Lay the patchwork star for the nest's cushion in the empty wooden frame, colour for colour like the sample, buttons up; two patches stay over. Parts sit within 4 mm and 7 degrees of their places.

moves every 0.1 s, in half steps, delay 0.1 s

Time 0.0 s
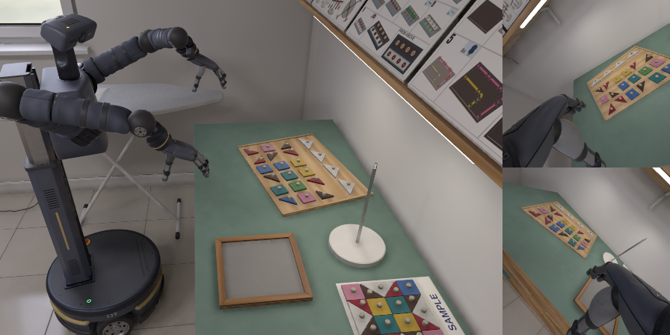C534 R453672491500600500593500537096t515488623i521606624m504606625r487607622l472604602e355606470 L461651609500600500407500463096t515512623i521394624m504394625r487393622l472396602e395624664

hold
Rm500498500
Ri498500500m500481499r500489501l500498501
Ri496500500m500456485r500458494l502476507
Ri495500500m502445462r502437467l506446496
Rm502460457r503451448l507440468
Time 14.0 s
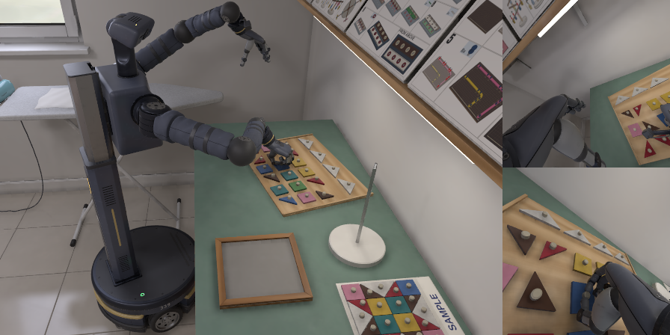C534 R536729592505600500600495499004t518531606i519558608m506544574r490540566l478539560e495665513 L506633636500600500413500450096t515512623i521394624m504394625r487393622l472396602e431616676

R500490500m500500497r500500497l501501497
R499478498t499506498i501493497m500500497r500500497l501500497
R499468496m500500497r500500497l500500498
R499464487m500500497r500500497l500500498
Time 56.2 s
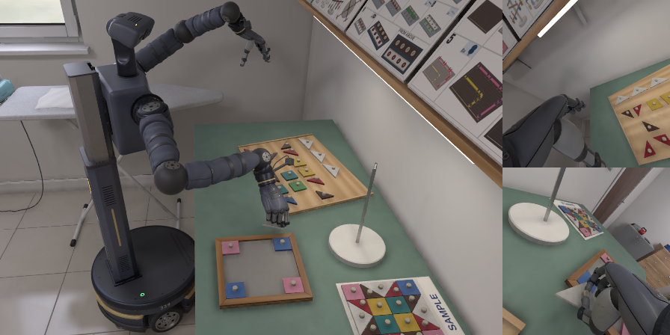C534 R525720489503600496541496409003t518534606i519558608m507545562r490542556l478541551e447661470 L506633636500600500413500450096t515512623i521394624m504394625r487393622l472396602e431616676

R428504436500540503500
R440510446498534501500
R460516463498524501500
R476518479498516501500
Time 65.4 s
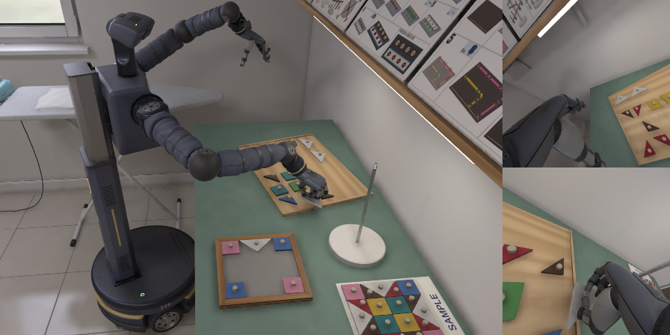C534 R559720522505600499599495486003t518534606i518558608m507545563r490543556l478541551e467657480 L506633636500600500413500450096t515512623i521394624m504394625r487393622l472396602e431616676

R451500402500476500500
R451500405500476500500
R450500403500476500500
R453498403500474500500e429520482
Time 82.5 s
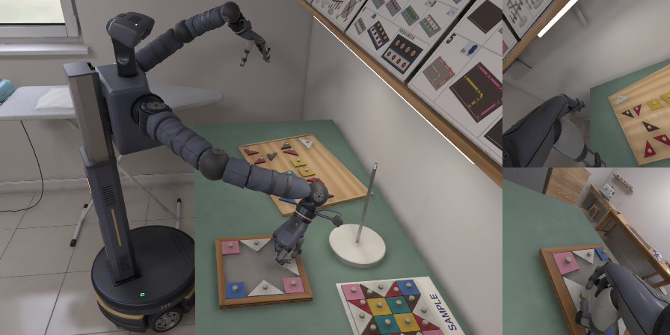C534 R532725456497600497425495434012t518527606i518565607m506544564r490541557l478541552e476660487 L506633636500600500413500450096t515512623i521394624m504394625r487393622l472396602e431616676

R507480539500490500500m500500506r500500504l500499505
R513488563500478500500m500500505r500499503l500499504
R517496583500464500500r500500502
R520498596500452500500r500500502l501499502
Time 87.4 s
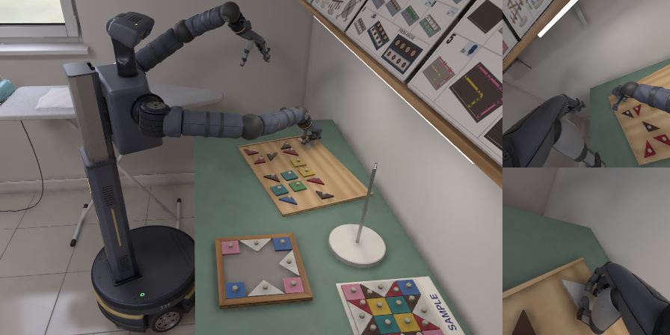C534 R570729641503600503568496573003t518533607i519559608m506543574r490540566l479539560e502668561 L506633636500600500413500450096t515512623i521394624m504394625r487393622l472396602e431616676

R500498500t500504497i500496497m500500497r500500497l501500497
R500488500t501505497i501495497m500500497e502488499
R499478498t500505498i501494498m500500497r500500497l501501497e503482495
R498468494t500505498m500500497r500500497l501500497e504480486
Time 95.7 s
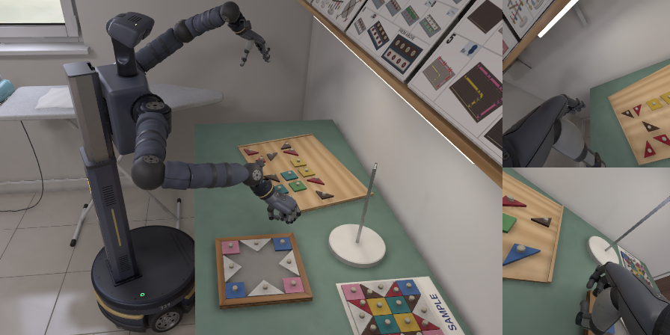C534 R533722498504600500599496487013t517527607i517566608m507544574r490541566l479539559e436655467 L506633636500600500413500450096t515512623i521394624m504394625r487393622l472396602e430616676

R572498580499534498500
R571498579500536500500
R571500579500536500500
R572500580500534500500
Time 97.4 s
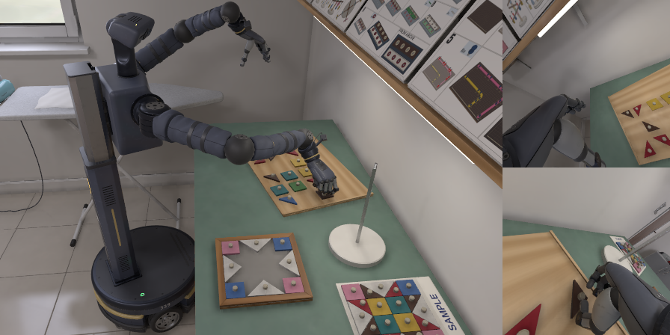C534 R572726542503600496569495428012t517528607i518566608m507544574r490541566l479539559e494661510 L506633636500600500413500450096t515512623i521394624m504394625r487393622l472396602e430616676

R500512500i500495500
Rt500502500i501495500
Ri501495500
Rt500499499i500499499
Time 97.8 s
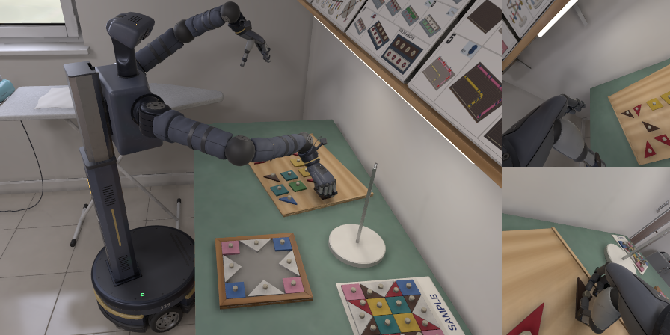C534 R573729541503600496569495428004t518532607i518559608m507544574r490541566l479539559e494662510 L506633636500600500413500450096t515512623i521394624m504394625r487393622l472396602e430616676

R500500500t500501498i500498498m500500499r500500499
Rt500505497i500496497m500500497r500500497l500500497
R500498500i501495497
R500488500t500505498i501494498m500500497r500500497
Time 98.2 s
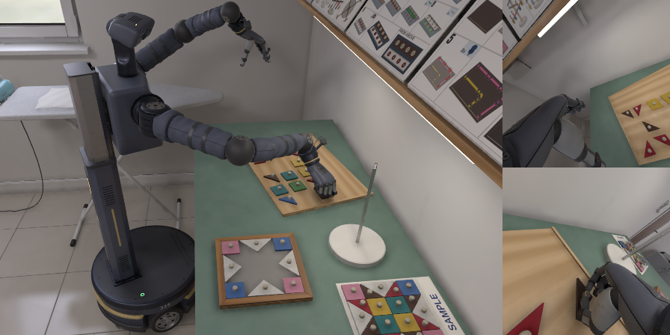C534 R573729541503600496569495428003t518533606i518558607m507544573r490541565l479540558e494662510 L506633636500600500413500450096t515512623i521394624m504394625r487393622l472396602e430616676

R498478501t500505498m500500497r500500497l501501498
R495470497m500500497l501501498
R489466491m500500497r500500497l501501498
R476466476500502500500m500500497l500500498
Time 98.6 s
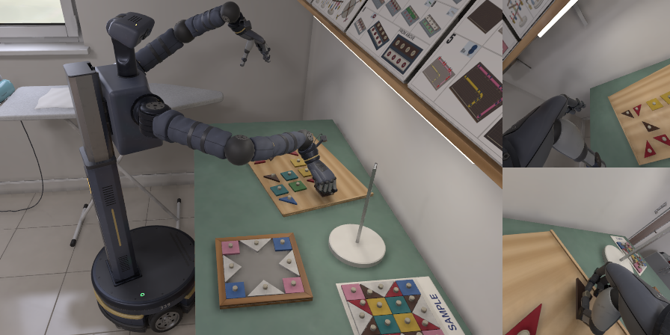C534 R572725541503600496569495428003t518533606i518558608m507544569r490540561l479540555e493661509 L506633636500600500413500450096t515512623i521394624m504394625r487393622l472396602e430616676

R459472459500504500500m500500497r500501497l500500498
R443484444500506500500
R434496433500506500500i501493497m500500497r500501498l500501498
R431500430501506502500
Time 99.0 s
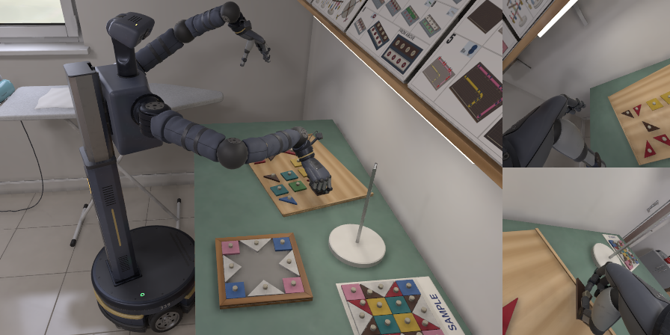C534 R564720533503600496567495426003t518534606i518558608m507544565r490541558l479541552e487659499 L506633636500600500413500450096t515512623i521394624m504394625r487393622l472396602e430616676

R430500431501506502500
R431500433500508500500t501505497m500501499r500501499
R431500433498508501500
R430500431500506503500
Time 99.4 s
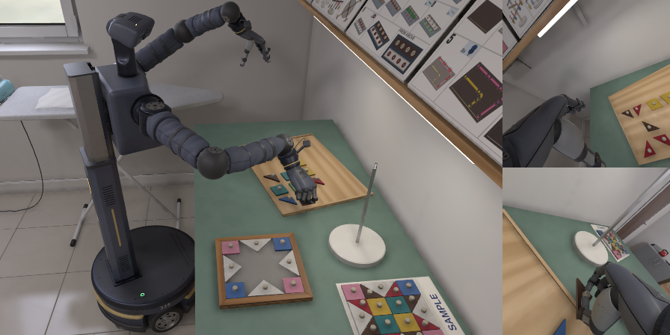C534 R550720518504600497563495423003t518534606i518558608m507544563r490542557l478541551e473658485 L506633636500600500413500450096t515512623i521394624m504394625r487393622l472396602e430616676

R430500431501506502500
R431500430500506500500e421494455
R431500433500506500500e416500462 Le500502500
R430500431500508500500
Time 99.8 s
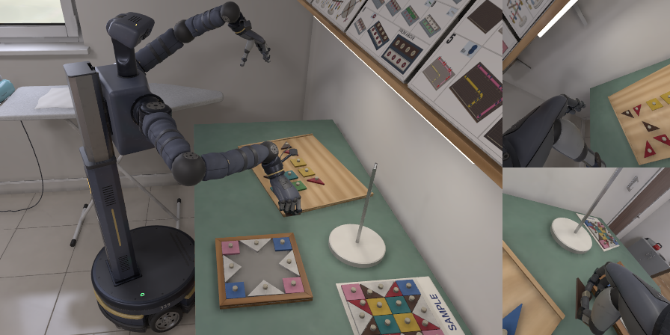C534 R535720503503600496560495420003t518534606i518558608m507545562r490542556l478542551e457657474 L506633636500600500413500450096t515512623i521394624m504394625r487393622l472396602e430616676

R430498431500508500500
R430500431500506503500
R431500433500506503500e409496481
R432500432500506500500
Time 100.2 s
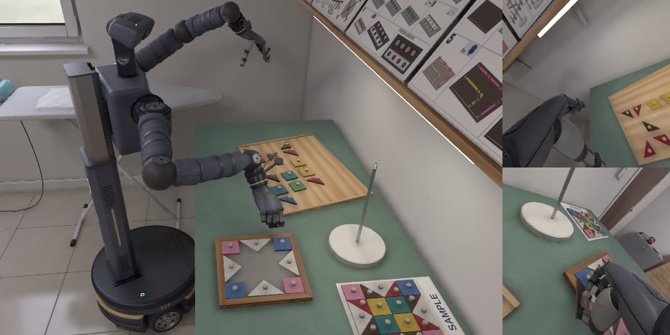C534 R520720488503600496555496417003t518534606i518558608m507545562r490542556l478542551e438655468 L506633636500600500413500450096t515512623i521394624m504394625r487393622l472396602e431616676

R431500433500508500500
R435502437
R446506447500504500500
R462514462500504500500
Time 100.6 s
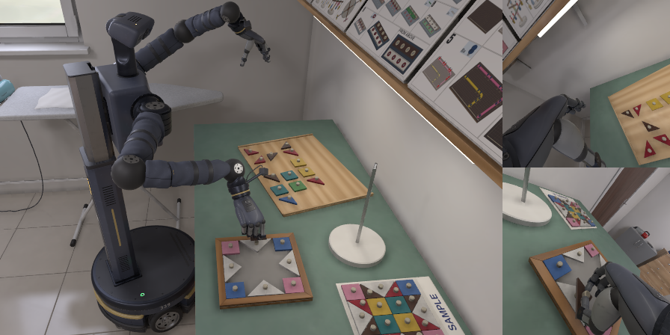C534 R505720474502600496552496414003t518534606i518558608m507545562r490542556l478542551e419654466 L506633636500600500413500450096t515512623i521394624m504394625r487393622l472396602e431616676

R477520477e479504503
R491520489500502500500e493508501
R496516495
hold
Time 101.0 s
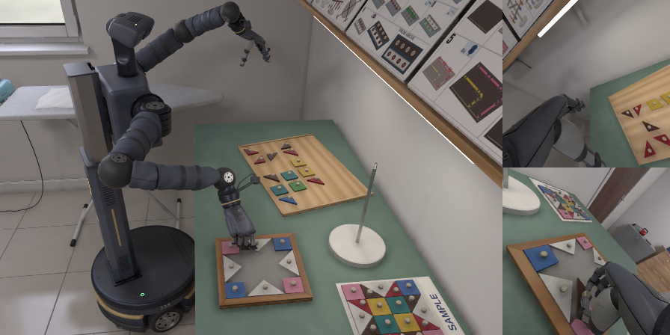C534 R500724468502600496550496413003t518534606i518558608m507545562r490542556l478542551e412654467 L506633636500600500413500450096t515512623i521394624m504394625r487393622l472396602e431616676

hold
hold
R502502499
R502504499
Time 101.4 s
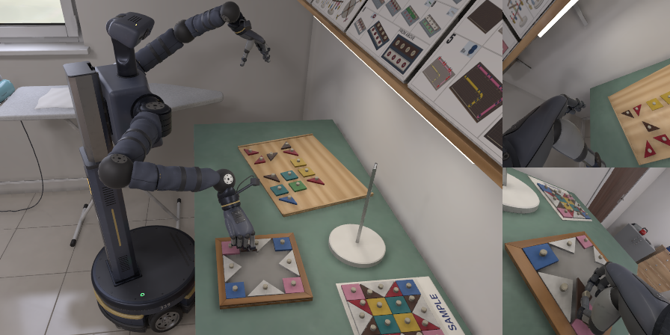C534 R499725468502600496550496413003t518534606i518558608m507545562r490542556l478542551e412654467 L506633636500600500413500450096t515512623i521394624m504394625r487393622l472396602e431616676

R500508500
R500510500
R500510500
R500510500
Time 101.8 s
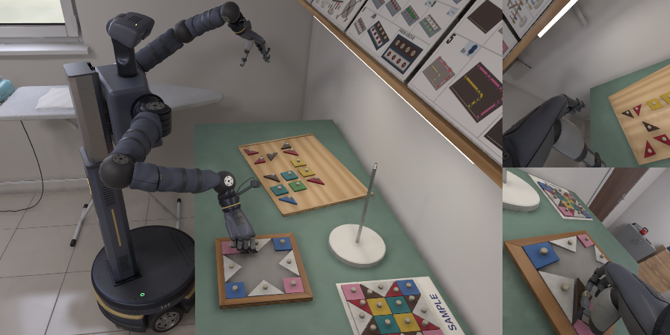C534 R500727468502600496550496413003t518534606i518558608m507545562r490542556l478542551e413654466 L506633636500600500413500450096t515512623i521394624m504394625r487393622l472396602e431616676

R498508504
R498504507
R497502508
R495502507
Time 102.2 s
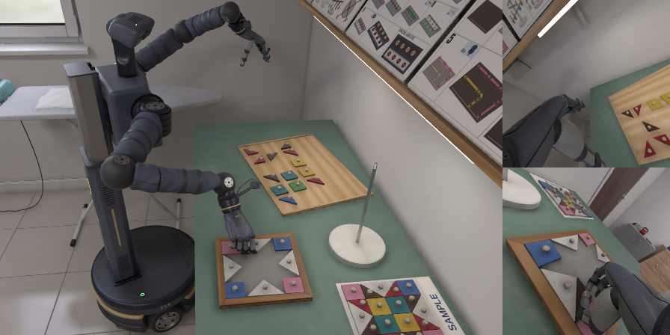C534 R500728468502600496550496413003t518534606i518558608m507545562r490542556l478542551e413654466 L506633636500600500413500450096t515512623i521394624m504394625r487393622l472396602e431616676

Rt500504498i501493495r499501499
R498500501
hold
hold
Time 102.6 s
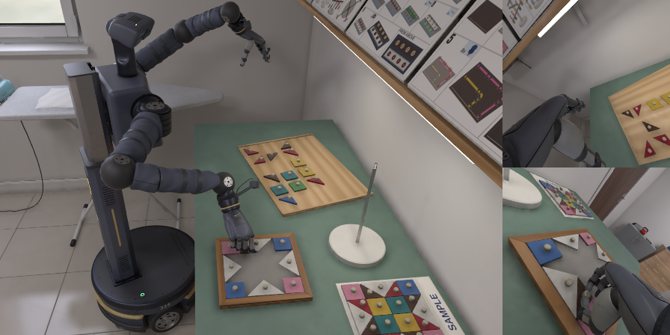C534 R499728469502600496550496413003t518533606i518558608m507545562r490543556l478542551e413654466 L506633636500600500413500450096t515512623i521394624m504394625r487393622l472396602e431616676

Rt500502499i501496498
R500498500t500500501i500499500
R500496500t500498500i500501500
R500496500t500497500i500503500
R500490500t500496499i500504499
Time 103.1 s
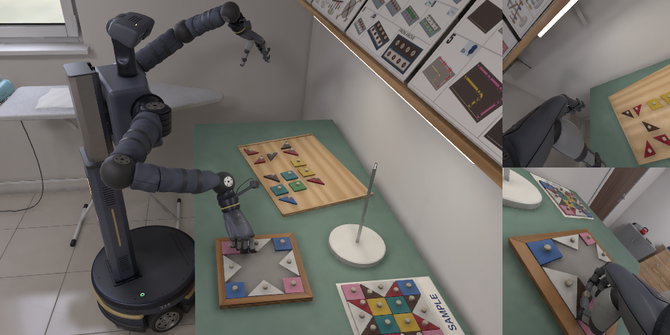C534 R499728469502600496550496413005t518532607i518559608m507545562r490543556l478542551e413654466 L506633636500600500413500450096t515512623i521394624m504394625r487393622l472396602e431616676

R498482501t500494500i499507500m500499503r500499502l500499501
R500476506t499497500i499506500m500499507r501497503l501497503
R503474516m500499508r500498506l501498505
R510480539500496500500m500500506r500499504l500499503
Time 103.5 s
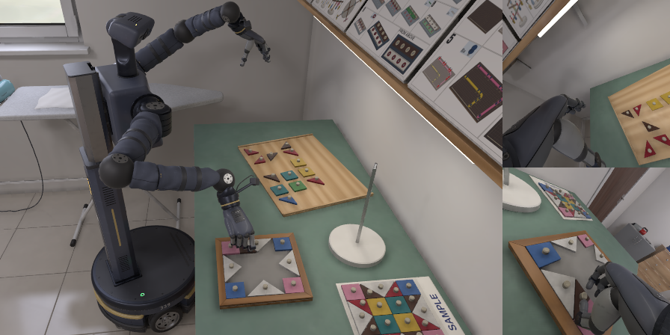C534 R499724470502600496550496413013t518527606i517565608m507544566r490541558l478540552e412653467 L506633636500600500413500450096t515512623i521394624m504394625r487393622l472396602e431616676

R518490561500494500500m499500505l500500502
R523496581500490500500r500500502l500501503e551514498
R526498591500486500500m500500502
R527498595500486500500r500500502l500500503
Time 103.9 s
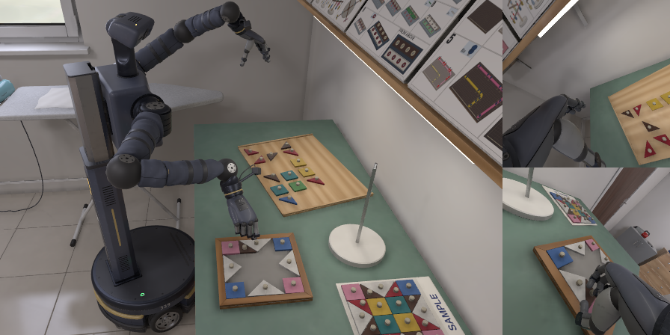C534 R502722482503600496553495416013t517527606i517567608m506543573r490540562l478539556e419654466 L506633636500600500413500450096t515512623i521394624m504394625r487393622l472396602e431616676

R526500597500486500500r500500502
R526500597500484500500r500500502
R526500594501484502500r500500502l501500501
R526500594501486502500
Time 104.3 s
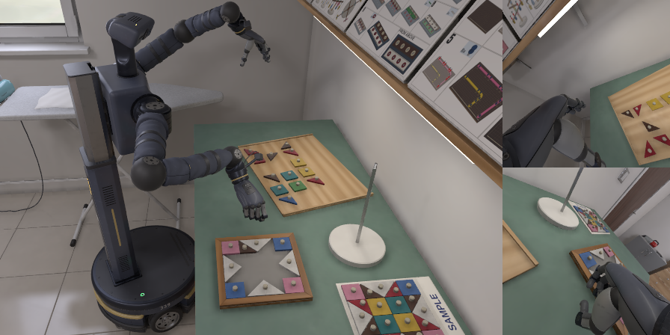C534 R508722502503600496562495422013t517527606i517567608m506544574r490540565l478539559e435656467 L506633636500600500413500450096t515512623i521394624m504394625r487393622l472396602e431616676

R526500597500486500500
R526500597500484500500
R527500595500484500500
R526500594500486500500
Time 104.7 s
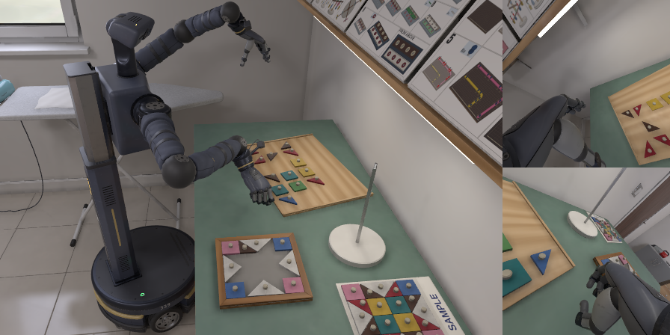C534 R513722523503600497571495429013t517527606i517567608m506544574r490540566l479539560e455657473 L506633636500600500413500450096t515512623i521394624m504394625r487393622l472396602e431616676

R525500595500486500500
R526500597500486500500
R527498595500484500500e578502565
R526500594500484500500e571498566
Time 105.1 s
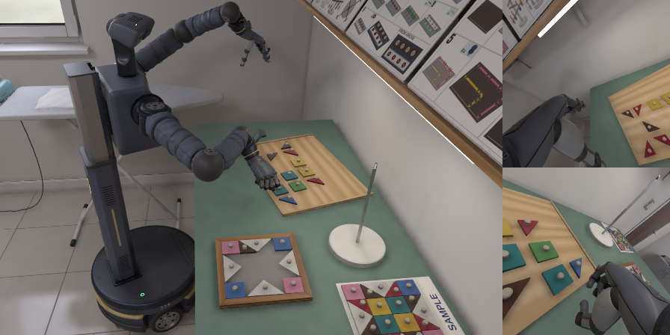C534 R519722543503600497578495437013t517527606i517567608m506544574r490540566l479539560e474659485 L506633636500600500413500450096t515512623i521394624m504394625r487393622l472396602e431616676

R525502592502486499500e565498571
R523510584502488499500
R519514571500488500500
R512514550501492502500
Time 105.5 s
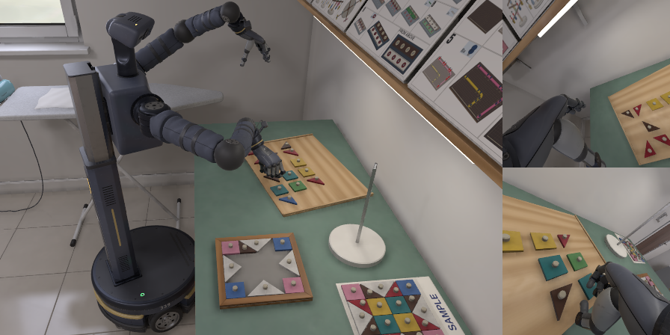C534 R524723563504600497584495446013t517527606i517567608m506544574r490540566l479539560e488659500 L506633636500600500413500450096t515512623i521394624m504394625r487393622l472396602e431616676

R507508529503494500500
R502504511
hold
R500500500
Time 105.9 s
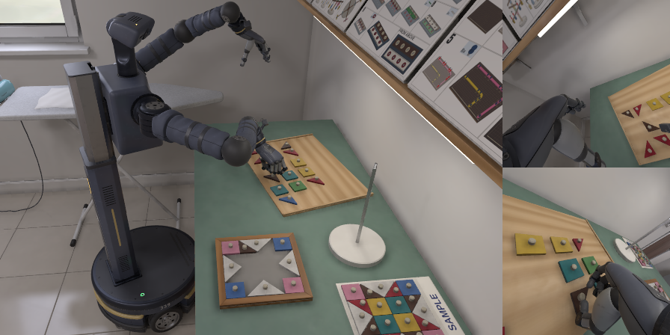C534 R526725570504600498586496450013t517527606i517567608m506544574r490540566l479539560e492660506 L506633636500600500413500450096t515512623i521394624m504394625r487393622l472396602e431616676

hold
R500502500t500504500i500496500
R499512498t500505500i500495500
R500524497i500495500
R502522499i501495500
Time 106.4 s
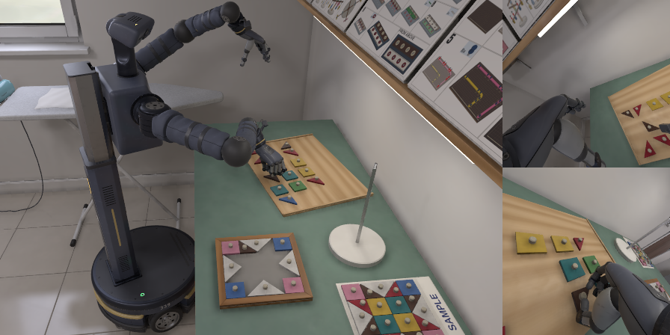C534 R526727570504600498586496450008t517531606i518563608m506544574r490540566l479539560e492660506 L506633636500600500413500450096t515512623i521394624m504394625r487393622l472396602e431616676

R500512500t500501500i501495500
Rt500502500i501495500
Rt500503500i500499500
Rt500500499i500498499
Rt501502498i501496497m500500498r500500498l500500498
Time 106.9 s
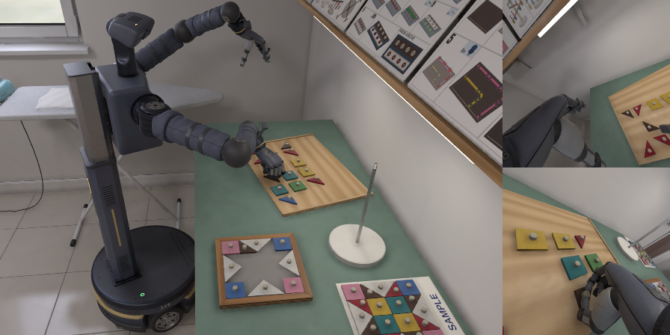C534 R526729570504600498586496450003t517533607i519559609m506544574r490540566l479539560e492662506 L506633636500600500413500450096t515512623i521394624m504394625r487393622l472396602e431616676

Rt501504497i501493496m500500497r500500497
Ri501495497m500500497r500500497l501500497
R500490500t500505498i501494498m500500497r500500497
R500478500m500500497r500500497l501501497
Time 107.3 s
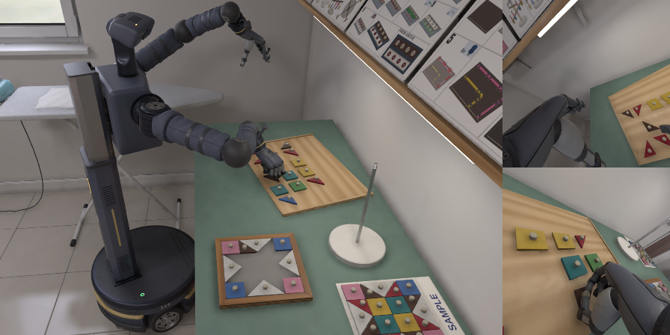C534 R526729570504600498586496450003t518533606i519558607m507544571r490540563l479539558e492662506 L506633636500600500413500450096t515512623i521394624m504394625r487393622l472396602e431616676

R499468496t500505498m500500497r500500497
R499464487i501493497m500500497r500500497l500500498
R500466466m500500497r500501497l500500498
R497474442498502501500
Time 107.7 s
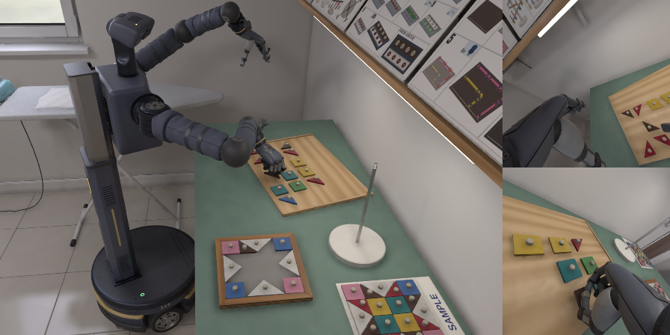C534 R526723569504600498586496450002t518533606i519558608m507544567r490540560l479540555e490660504 L506633636500600500413500450096t515512623i521394624m504394625r487393622l472396602e431616676

R496486419500504500500m500500497r500501498l500501498
R497494402500504500500
R496500395500504500500
R496500395499504498500m500501499r499501499l500501499
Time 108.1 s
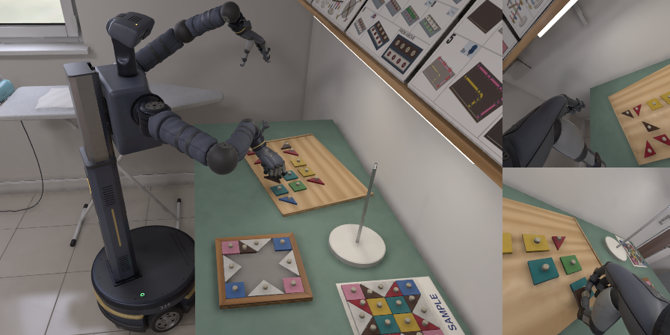C534 R526720553504600498585496448002t518533606i519557608m507544564r490541557l478541552e479658490 L506633636500600500413500450096t515512623i521394624m504394625r487393622l472396602e431616676

R494500396499504498500
R496500395500506500500
R496500395e411498453
R496498395500504500500e412504460 Le502502499
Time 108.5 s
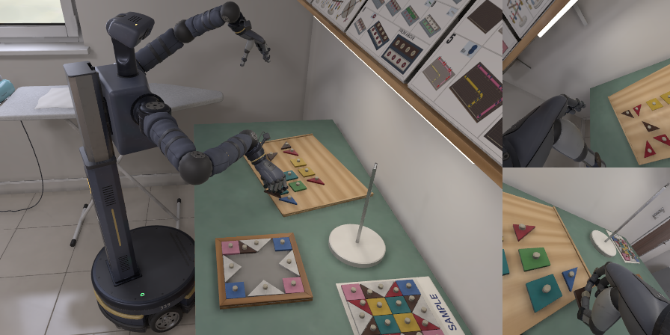C534 R525720530504600498583496445003t518533606i519557608m507545563r490542556l478542551e461657477 L506633636500600500413500450096t515512623i521394624m504394625r487393622l472396602e431616676

R496498395500504500500
R496500395500506500500
R496500395
R496498395499504498500
